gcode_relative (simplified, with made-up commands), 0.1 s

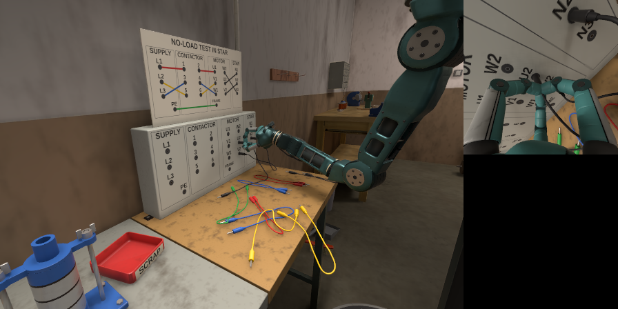R 654 -155 160, 94 -2 -34, -34 1 -94, 0, tips 0 -6 134, 7 4 135, -7 4 135. Base. Camera 147 667 381, 55 -79 -27, -82 -57 -4

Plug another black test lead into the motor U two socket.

G91 G1 X-2.0 Y0.0 Z0.0
M100 (middle) 0.5 -0.5 -1.0
